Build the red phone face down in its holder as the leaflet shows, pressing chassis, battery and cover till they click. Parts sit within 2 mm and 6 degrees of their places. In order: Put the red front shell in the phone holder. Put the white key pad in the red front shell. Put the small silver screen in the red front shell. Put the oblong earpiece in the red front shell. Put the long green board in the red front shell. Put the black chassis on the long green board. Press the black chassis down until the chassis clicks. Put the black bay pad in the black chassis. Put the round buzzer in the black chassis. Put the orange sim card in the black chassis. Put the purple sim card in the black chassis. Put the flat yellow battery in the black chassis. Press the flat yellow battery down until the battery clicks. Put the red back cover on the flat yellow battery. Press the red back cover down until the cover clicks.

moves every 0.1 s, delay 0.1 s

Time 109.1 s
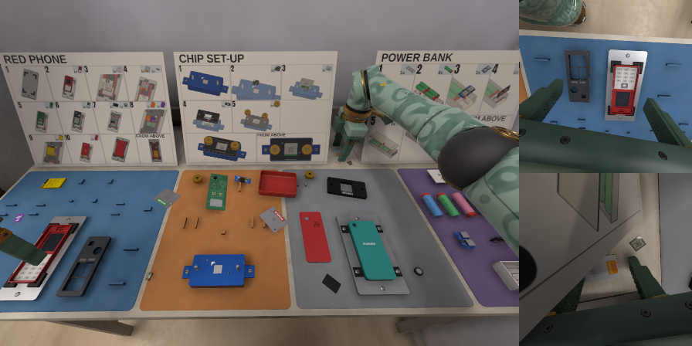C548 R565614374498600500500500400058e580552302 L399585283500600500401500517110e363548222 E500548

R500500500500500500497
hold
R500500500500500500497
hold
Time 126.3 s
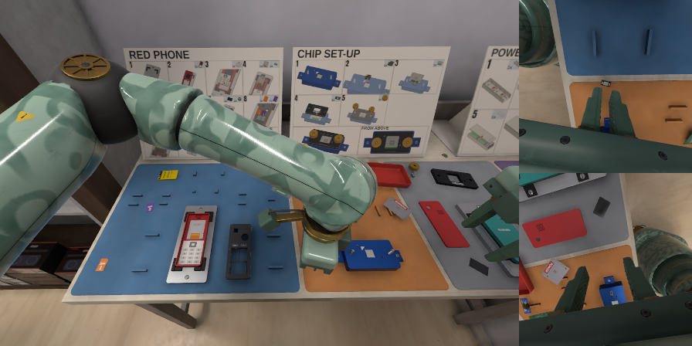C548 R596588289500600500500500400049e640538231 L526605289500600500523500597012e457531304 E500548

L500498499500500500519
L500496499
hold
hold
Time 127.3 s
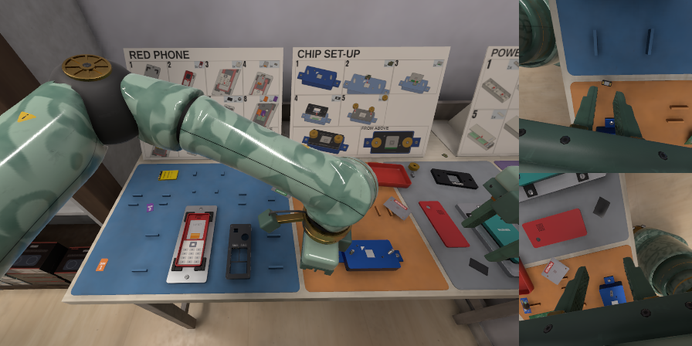C548 R596588289500600500500500400049e640538231 L526607289500600500523500597023e458531304 E500548

L500514500
L500508500
hold
hold
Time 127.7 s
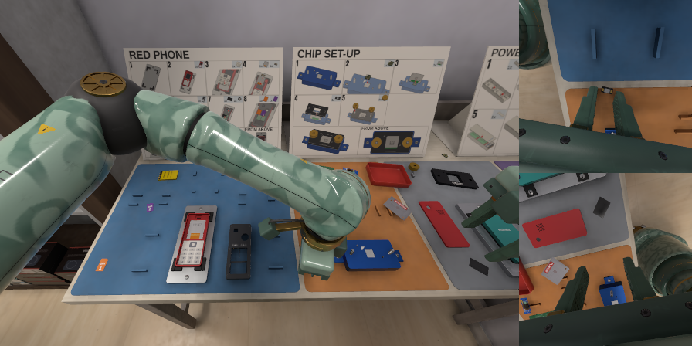C548 R596588289500600500500500400049e640538231 L526612289500600500523500597023e458535304 E500548

hold
L499499500500500500489
hold
hold
hold
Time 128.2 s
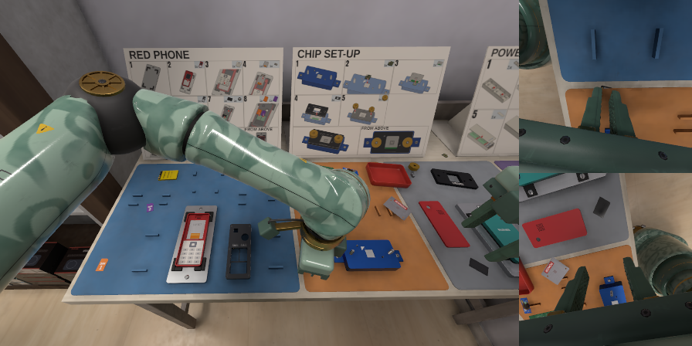C548 R596588289500600500500500400049e640538231 L526612289500600500523500597012e458535304 E500548

L500496499
L500489499
L500485500
L500485499
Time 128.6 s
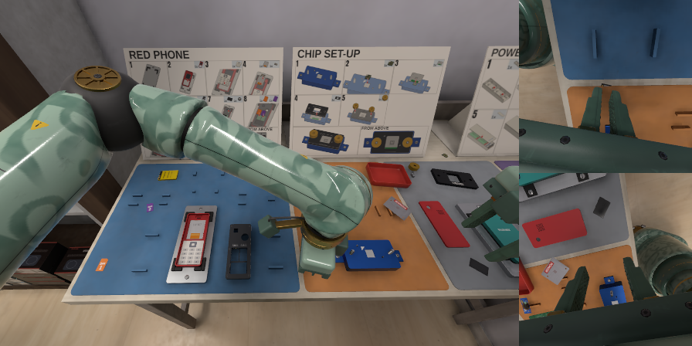C548 R596588289500600500500500400049e640538231 L526609289500600500523500597012e458534304 E500548

L501490499
L500495499
hold
hold
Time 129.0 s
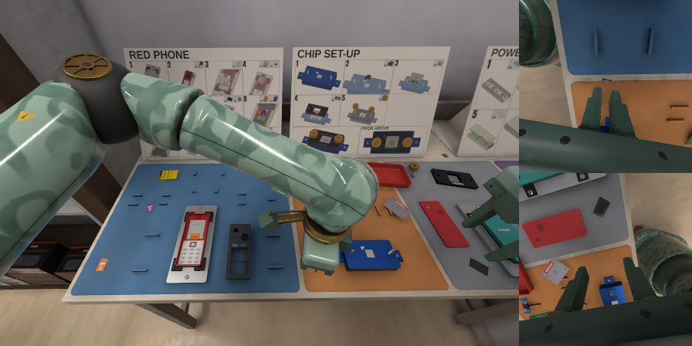C548 R596588289500600500500500400049e640538231 L526605289500600500523500597012e458531303 E500548

L500500500
L499500500500499502503
L498501500501497505500
L496502500501494509495
L495502500502493512500
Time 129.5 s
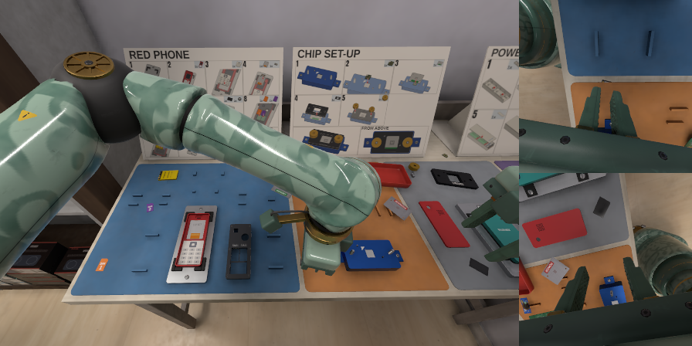C548 R596588289500600500500500400049e640538231 L525606289497600500521500598015e459530303 E500548

L494502500502492513494
L494501500502491514500
L494501500501491514495e522499491
L495501500501492513500e519506493
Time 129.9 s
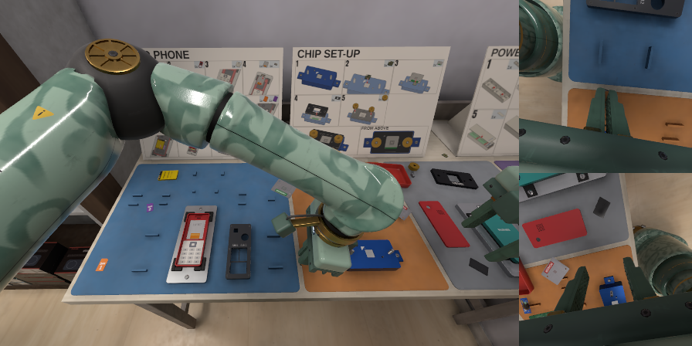C548 R596588289500600500500500400049e640538231 L523607289478598501509501600004e469526299 E500548

L496502500501494511500e514509495
L497501500501496508500e511508496
L498502499501497505500
L498506499e501511501
